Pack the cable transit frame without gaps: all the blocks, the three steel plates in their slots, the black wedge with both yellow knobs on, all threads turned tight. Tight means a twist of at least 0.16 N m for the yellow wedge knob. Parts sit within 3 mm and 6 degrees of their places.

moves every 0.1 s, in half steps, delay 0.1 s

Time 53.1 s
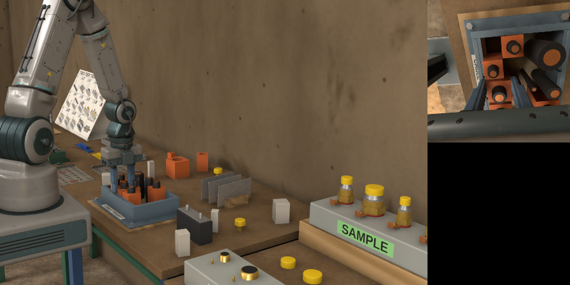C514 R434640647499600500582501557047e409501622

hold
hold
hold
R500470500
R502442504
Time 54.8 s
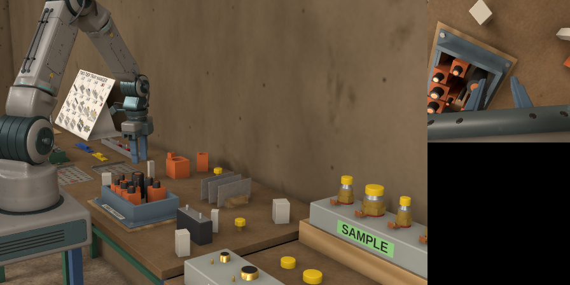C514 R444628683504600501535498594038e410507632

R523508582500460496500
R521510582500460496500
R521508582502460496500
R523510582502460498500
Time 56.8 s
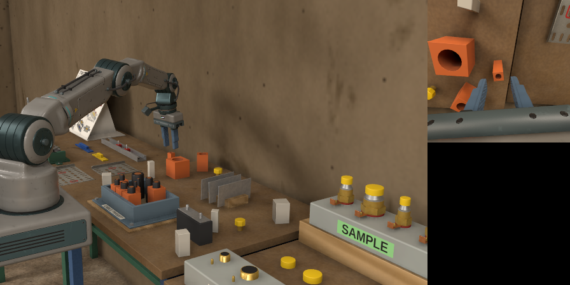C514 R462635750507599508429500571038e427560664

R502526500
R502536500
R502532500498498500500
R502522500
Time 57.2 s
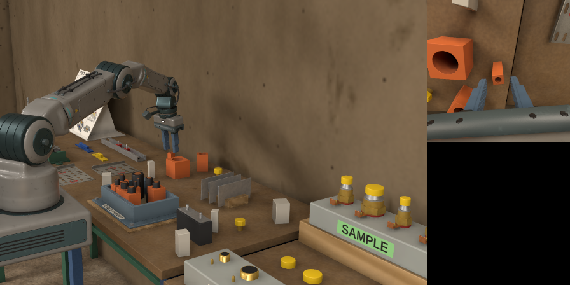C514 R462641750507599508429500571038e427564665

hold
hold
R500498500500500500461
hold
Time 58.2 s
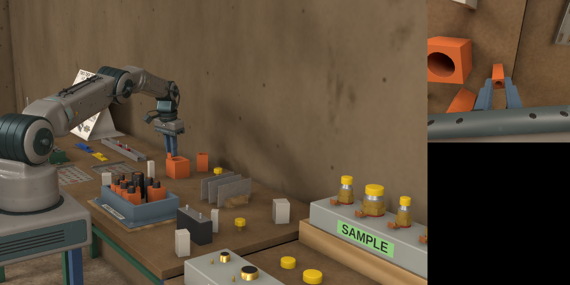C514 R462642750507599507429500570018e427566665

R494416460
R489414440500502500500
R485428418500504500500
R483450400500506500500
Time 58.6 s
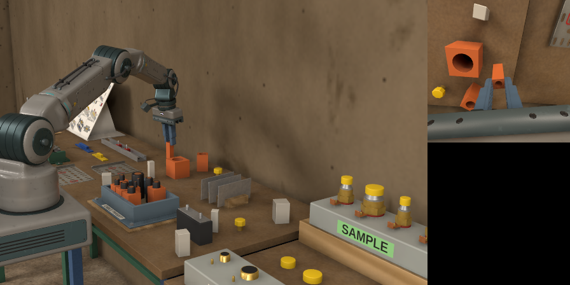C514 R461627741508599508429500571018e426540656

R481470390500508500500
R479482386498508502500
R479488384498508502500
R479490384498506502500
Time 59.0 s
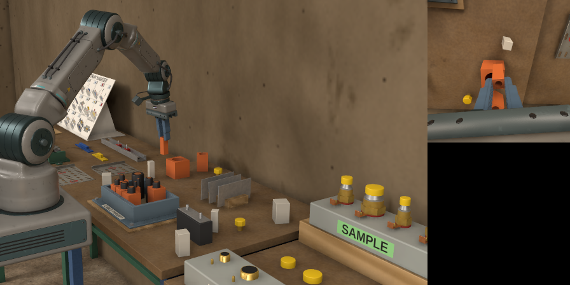C514 R457621722508599508433500574018e424523644

R479490384498506502500
R477490386498506502500
R479490386498508500500
R479488386498508500500
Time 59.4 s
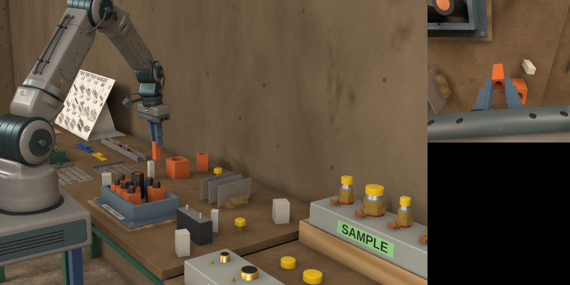C514 R453619696508599507436500577018e418506626

R479488384498508500500
R479488384498506502500
R479492386498508502500
R481496390500508502500
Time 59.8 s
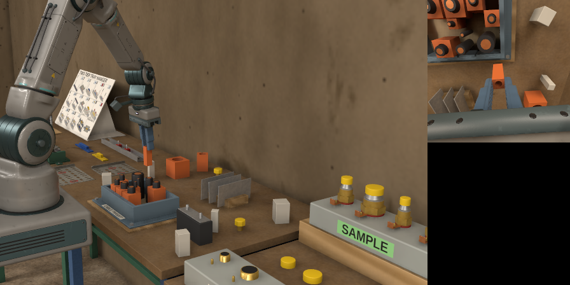C514 R449617672508599506440500580018e412497611

R485508408500506500500
R489516430
R494516462
hold
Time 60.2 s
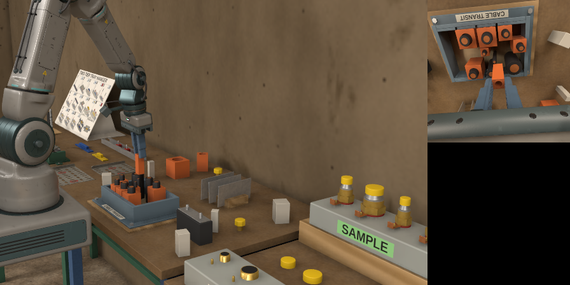C514 R446618655508599506443500582018e408494604

hold
hold
hold
R498502502
R498508502500500502500
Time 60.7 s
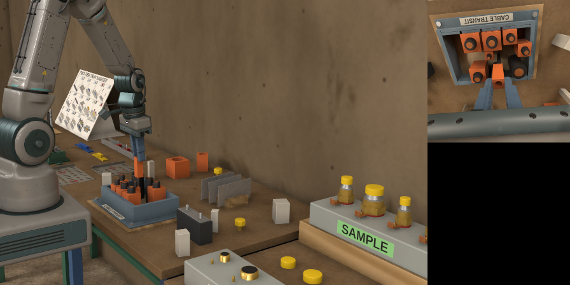C514 R446619655508600506443500582018e408494604

R498518502
R500528502
R500532500
R500532500
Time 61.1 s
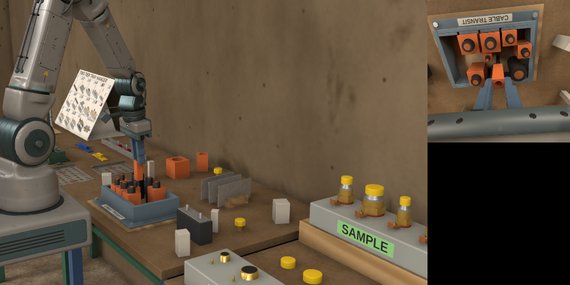C514 R445623655507600506443500582018e411496607

R500532500
R500534500
R500542500
R500548500
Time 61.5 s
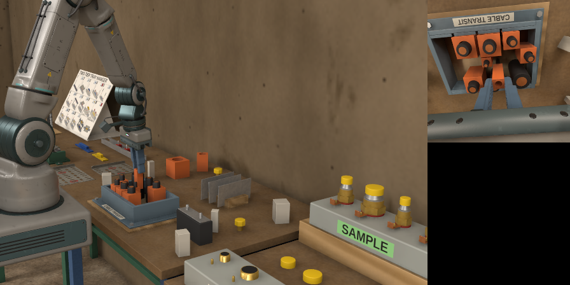C514 R445630655507600506443499582018e415499612

R500550500
R500544500
R500528500
R500512500
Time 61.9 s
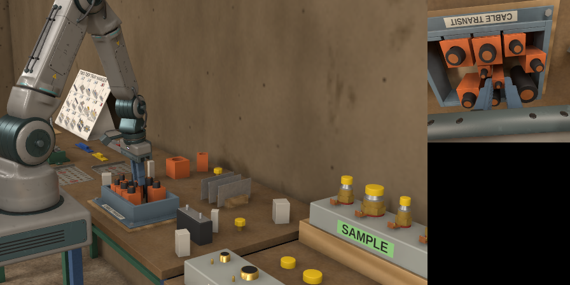C514 R445639655507600506443499582018e419503619

hold
hold
R500504500500500500510
R500504500500500500505
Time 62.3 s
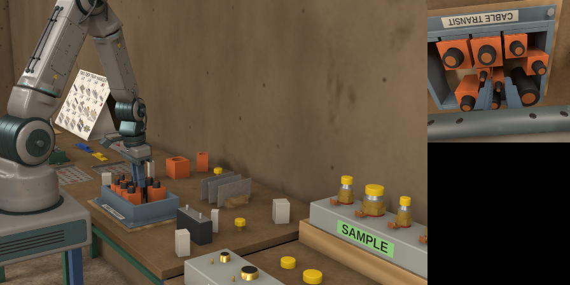C514 R445640655507600506443499582021e419503619

hold
hold
hold
hold
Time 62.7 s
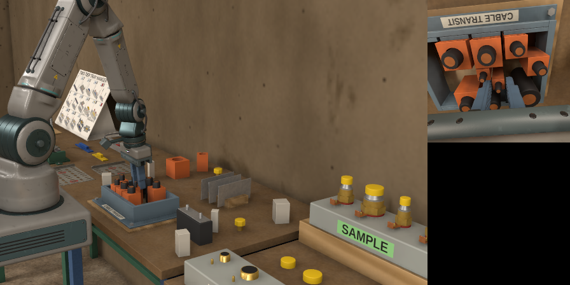C514 R445640655507600506443499582023e419503619

R500472500
R502444502
R506420518
R514418538498502500540
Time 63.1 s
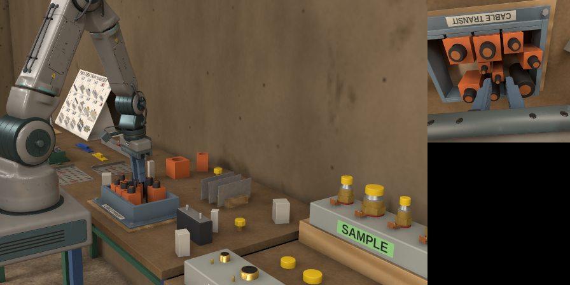C514 R446631656508600506443499582023e415499613

R523442568498500502540
R531476588498500504540
R535506600498500504522
R537518604498500504500
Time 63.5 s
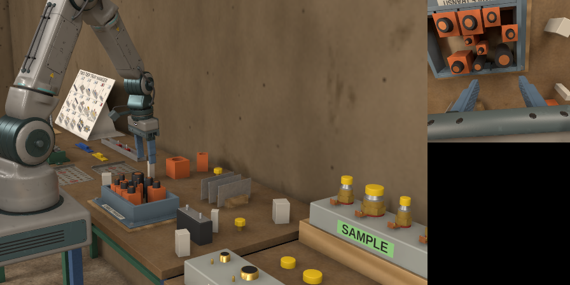C514 R451624672506600504444500583078e417501618

R535522602498500502500
R537522602498500502500e543558568
R535522602498500502500
R535522602498500502500
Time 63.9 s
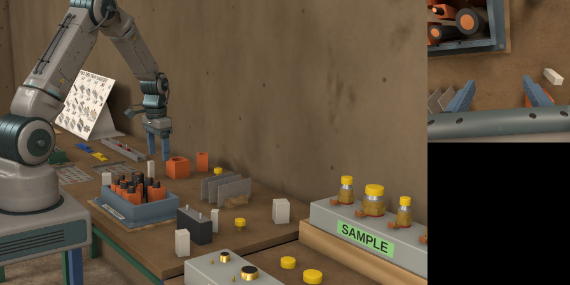C514 R458628693504600502444500583078e425513632

R535522602498500502500
R537520602500500502500
R537520602500500502500
R535520600500500502500
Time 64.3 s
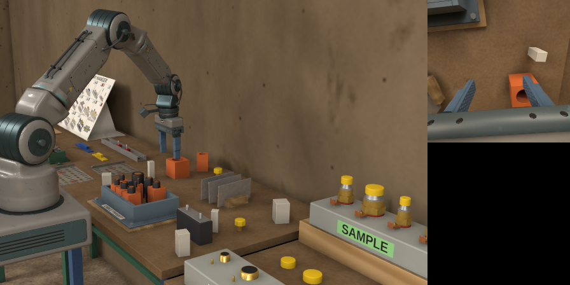C514 R466632714502600501444500583078e431529645

R531520592498500502500
R527516578
R517510548
R508502518502500500500
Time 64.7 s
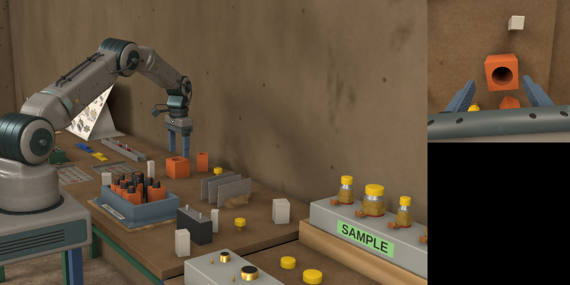C514 R471636729500600499444501583078e434548656

hold
hold
hold
R500514502
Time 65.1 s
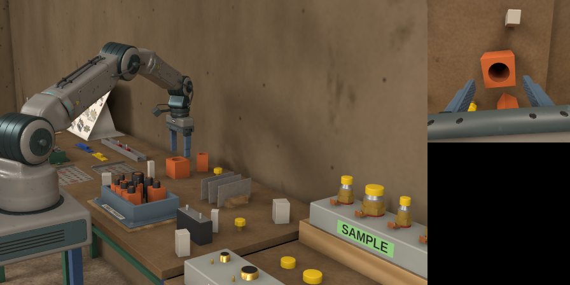C514 R471636730500600500444500583078e434548656

R500526500500498500500
R502536500
R502532502502498500500
R502520500
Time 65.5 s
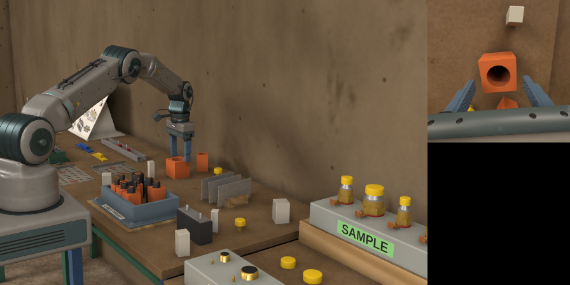C514 R471642730500600500443500582078e435551657

R500508500
hold
R500500500500500500460
R500500500500500500460
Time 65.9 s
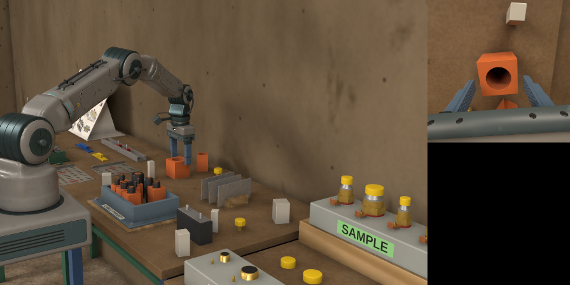C514 R471643730500600500443500582061e435551657

R500500500500500500460
R500500500500500500490
R500500500500500500490
R500500500500500500490
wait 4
R494474488
R488450474
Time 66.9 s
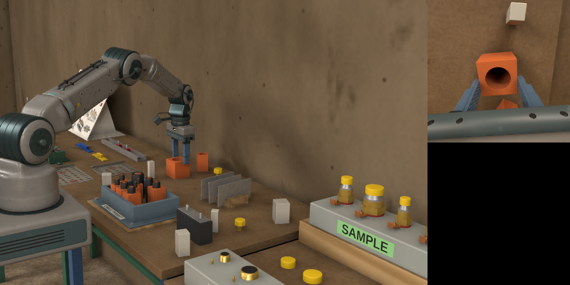C514 R471642729500600500442500582059e435550656

R477436444
R465444416
R459452398
R455458393
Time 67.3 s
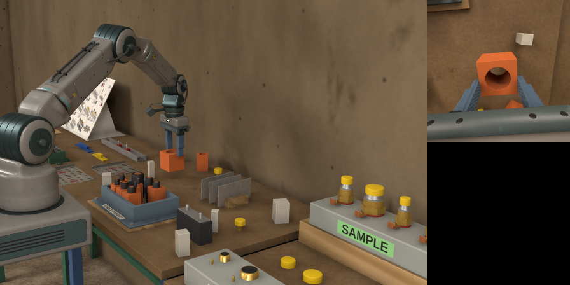C514 R465631715501600501442500582059e431529645

R455462393
R455462395
R455460395
R455462393498502500500
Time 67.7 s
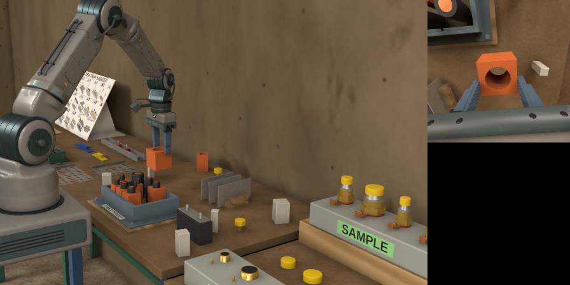C514 R456623693501600501443500582059e424511630

R455464393
R455470395
R461486412
R471502432
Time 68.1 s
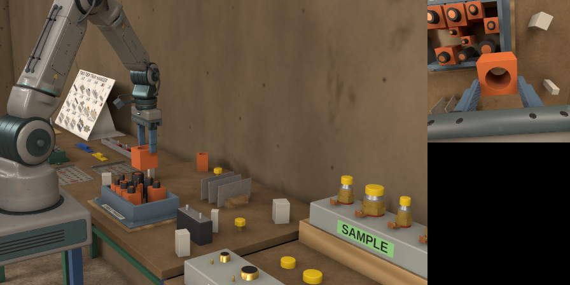C514 R448618675501600500443500582059e417502619

R484508464
hold
hold
R500500500
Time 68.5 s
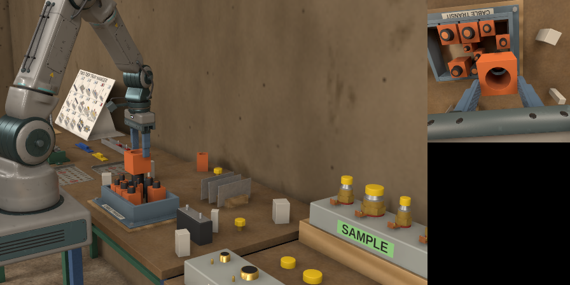C514 R445619668501600500443500582059e414498613

hold
R500506498
R500518500500500502500
R500528498
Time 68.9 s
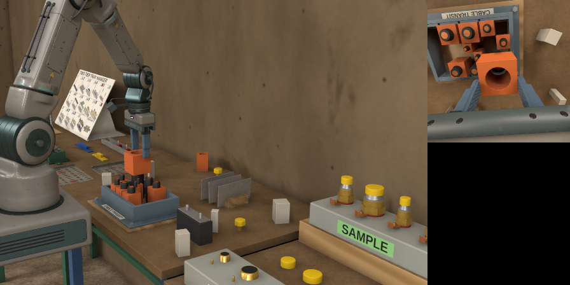C514 R445620668501600500443500582059e414499614

R500534500
R500534498
R498534500
R500536500
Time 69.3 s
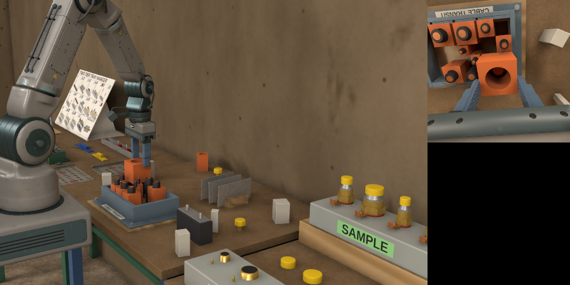C514 R445628668500600500443500582059e418502618

R500544500
R500550500
R500550498
R500538498
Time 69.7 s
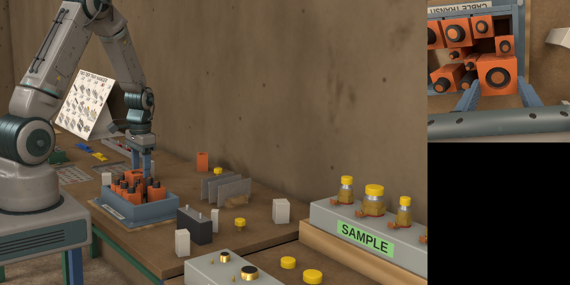C514 R445637668500600500443500582059e422506624

R500520498
hold
hold
R500502500500500500510
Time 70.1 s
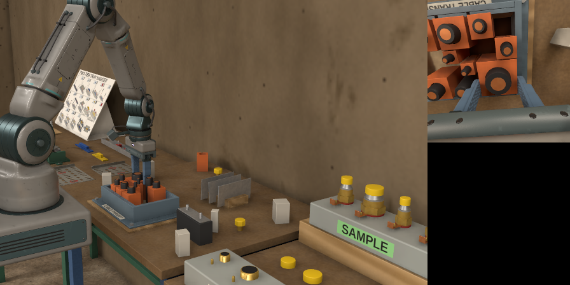C514 R445640668500600500443500582059e422507625

R500502500500500500505
hold
hold
hold
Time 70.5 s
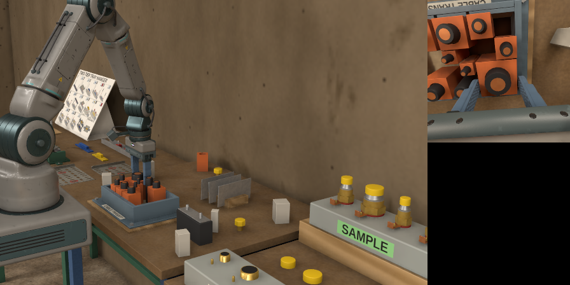C514 R445640668500600500443500582063e422508626

hold
hold
hold
R500470500
R502442504500498500500
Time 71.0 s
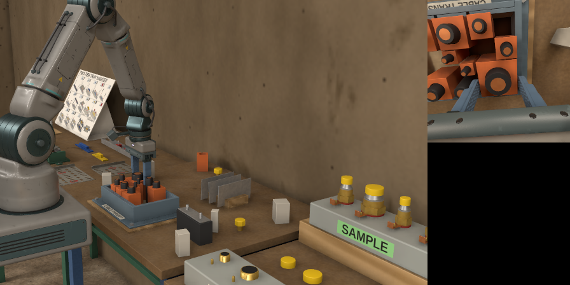C514 R445639668500600500443500582064e422507625

R512424520502494500500
R524432538504488498494
R539456560508476496500
R547482577510468494500
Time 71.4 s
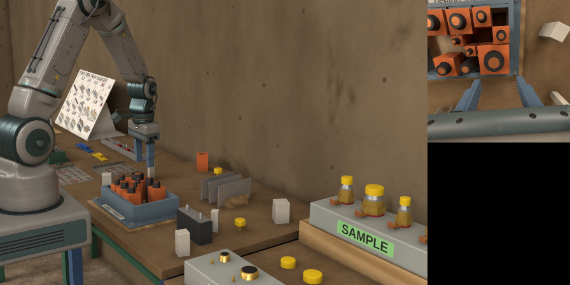C514 R449625675501600503436498577058e420503620

R555502589512464494500
R559508597514462494500
R561510595514462492500
R559510595514462492500
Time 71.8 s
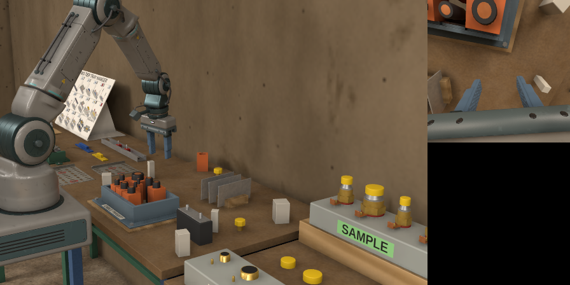C514 R460626693503599512418496558058e429511626

R559510597514462492500
R559510599514464494500
R559510597514464492500
R557510595514462492500
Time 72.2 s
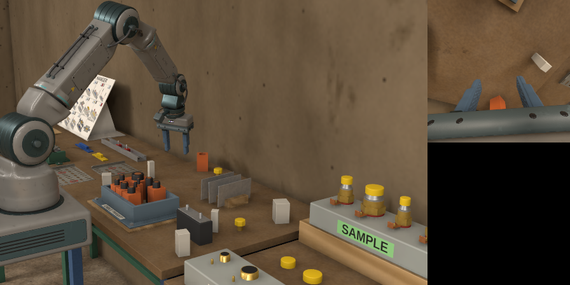C514 R472628713503598522406495534058e440523633

R557508597514462492500
R557510593514462494500
R551512587514464494500
R543516575512466492500
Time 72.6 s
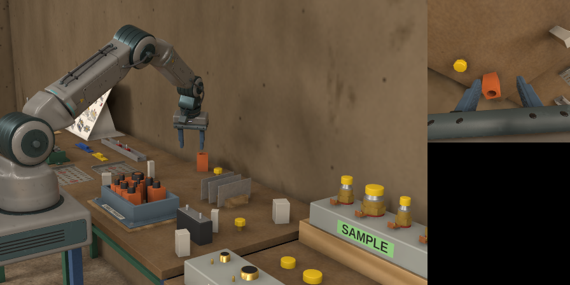C514 R482630730500595530401497511058e447536638

R535520562510476494500
R527524550506486496500
R518518530
hold
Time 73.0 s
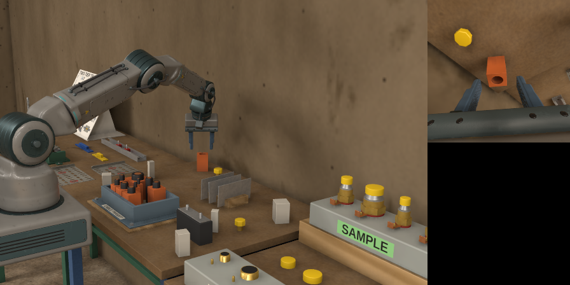C514 R489634742499594535400500496058e451553645

hold
R500500498
hold
hold
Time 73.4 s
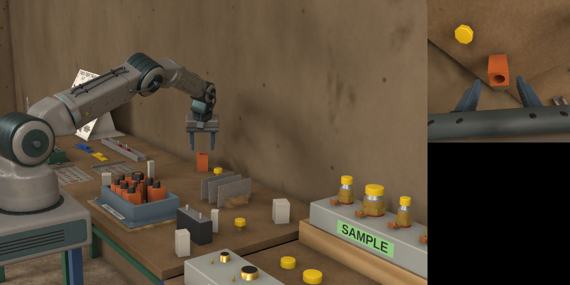C514 R490634742499593536400500496058e451555646

R500516504
R500532508
R500544512
R500536510500502500500
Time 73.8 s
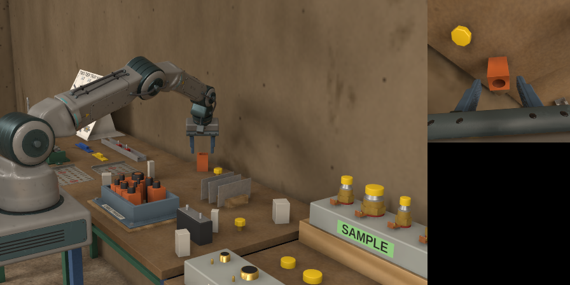C514 R490640744499593535400500496058e451560648

R500524506
hold
hold
R500498500502500500460
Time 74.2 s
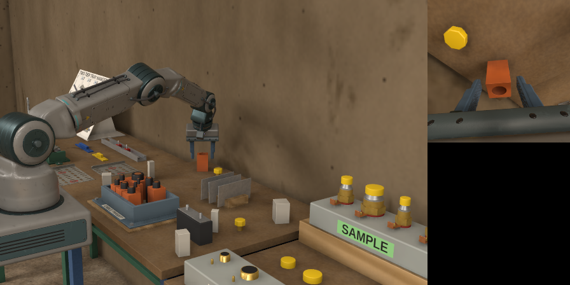C514 R490643744499594535400500497058e451563649

R500498500502500500460
R500500498500500500460
R500500498
hold
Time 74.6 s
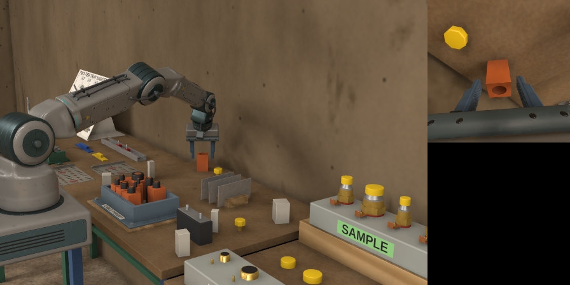C514 R489643744499593536400500497043e451562649

R500500500500500500460
R500500500500500500490
R500500500500500500490
R500500500500500500490
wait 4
R496480488500498500500
R488462472500496500500
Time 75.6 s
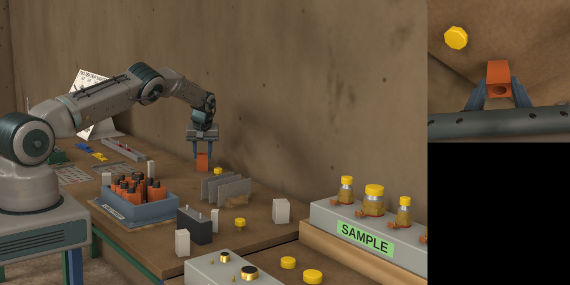C514 R489643744499593536400500497038e451562649

R479452442500492500500e519414442
R467462416500486502500e523404424
R461468402500482502500
R459470400500480502500
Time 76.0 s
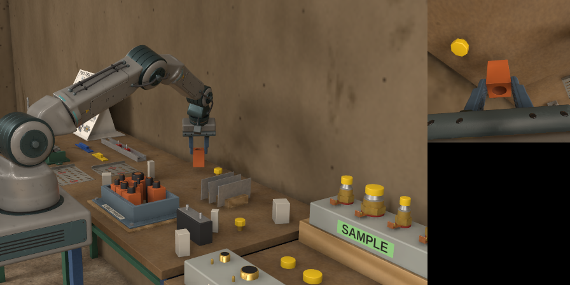C514 R485636734497593536400500491038e454547639

R457472400500480500500
R459472400500480500500
R459470400498480502500
R461472400498480502500
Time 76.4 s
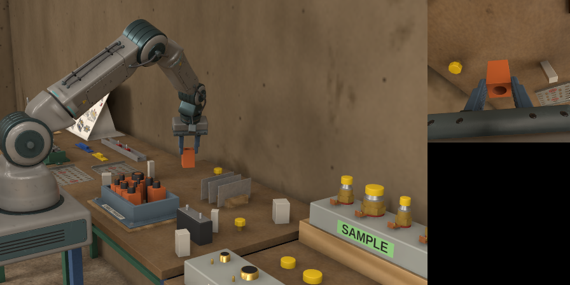C514 R476629711492593535403501476038e455527618

R461472400498480502500
R459472398500480502500
R459472398500480502500
R461472400500480500500
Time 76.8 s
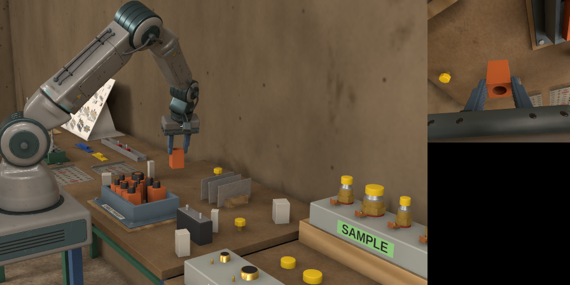C514 R468624691487593533407500464038e452517601

R461472400500480500500
R459472400500480502500
R459476398498480502500
R461480402498478502500
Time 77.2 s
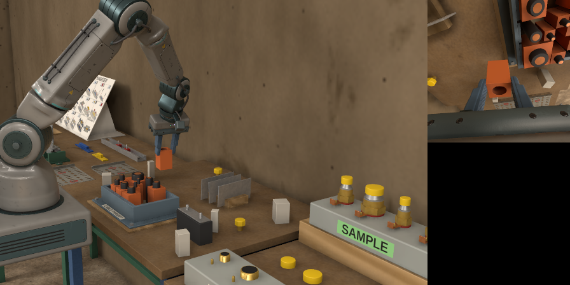C514 R460618670482593531413500451038e446508585

R467494418500484500500
R477508440500492502500
R488510468500496502500
hold
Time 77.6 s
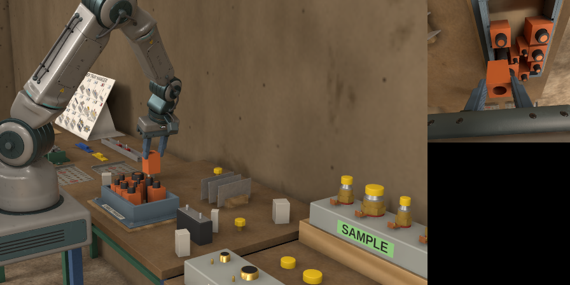C514 R454618656479593529417499444038e442505577

R500500498
R500500500
hold
R498502502
R496508502500500498500
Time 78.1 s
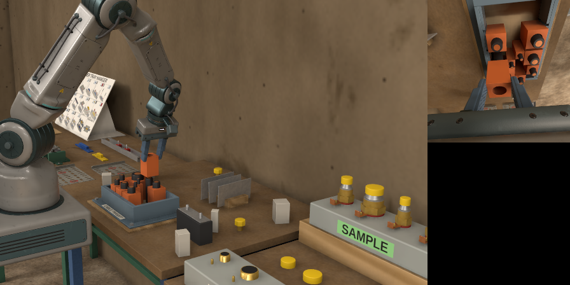C514 R454618655479593529418499443038e443506576

R496516502
R498524500500500498500
R500530500
R500532500
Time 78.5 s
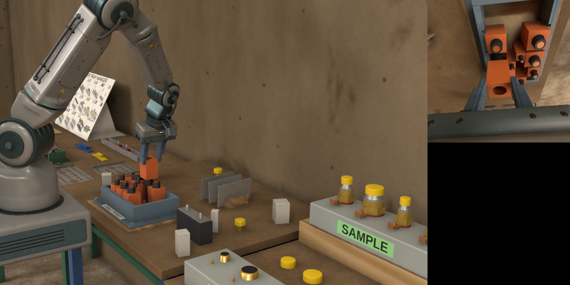C514 R453622655480594529418500443038e445507578

R500530500
R498530500
R500534498
R500540498
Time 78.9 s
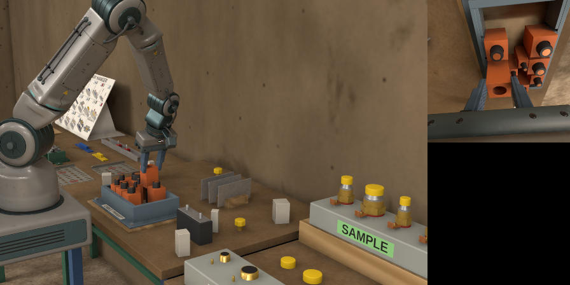C514 R453629655480594529418500443038e449510581

R500544500
R500544500
R498536498
R500518498
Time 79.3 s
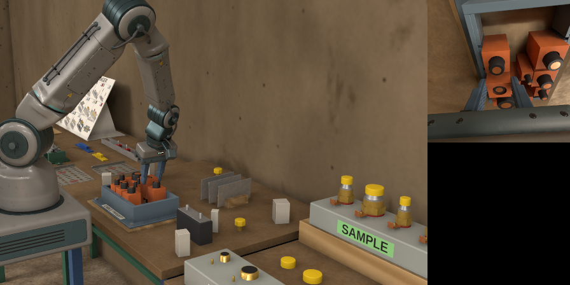C514 R453637655480594529418500443038e454514584

hold
hold
hold
R500500500500500500510
